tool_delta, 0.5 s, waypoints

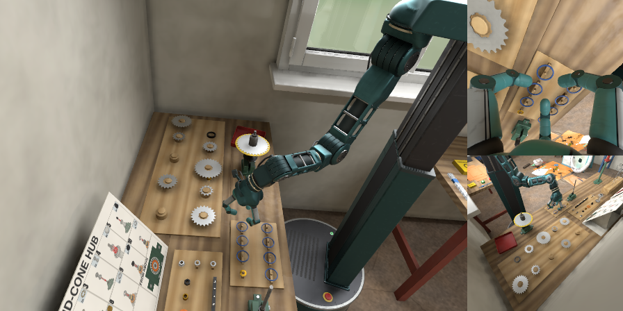R 124 831 640, 0 100 -1, 100 0 -2, 46, tips 0 -32 137, 27 16 136, -27 16 136. Base. Camera 914, 7 66 75, 99 -11 0

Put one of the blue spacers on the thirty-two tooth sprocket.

R495503566500501499501t500500500i500500500m500500500 B500500500
